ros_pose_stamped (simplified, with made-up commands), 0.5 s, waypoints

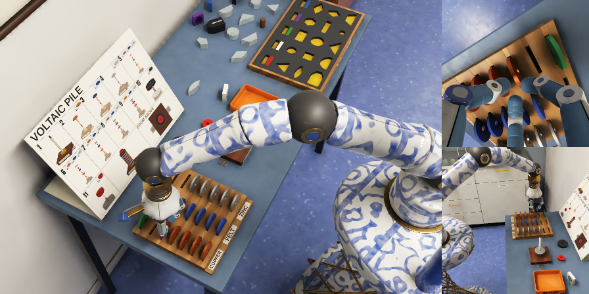R 463 442 71, 1 0 -100, 74 -67 1, 15, tips 0 -15 146, 14 8 146, -13 7 146. Base. Camera -32 725 1171, 42 -40 -82, -69 -72 0
pose: {position: {x: 0.4634, y: 0.4425, z: 0.0710}, orientation: {x: 0.914, y: 0.407, z: 0.004, w: 0.002}}
gripper: {position: 0.0147}
thumb: {thumb_x: 0.0000, thumb_y: -0.0154, thumb_z: 0.1463}
index: {index_x: 0.0139, index_y: 0.0078, index_z: 0.1464}
middle: {middle_x: -0.0128, middle_y: 0.0074, middle_z: 0.1463}
base: {forward: 0.0000, left: 0.0000, turn_left: 0.000}

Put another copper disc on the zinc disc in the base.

pose: {position: {x: 0.4635, y: 0.4441, z: 0.0552}, orientation: {x: 0.915, y: 0.404, z: 0.001, w: 0.001}}
thumb: {thumb_x: 0.0000, thumb_y: -0.0143, thumb_z: 0.1463}
index: {index_x: 0.0129, index_y: 0.0073, index_z: 0.1463}
middle: {middle_x: -0.0119, middle_y: 0.0069, middle_z: 0.1463}
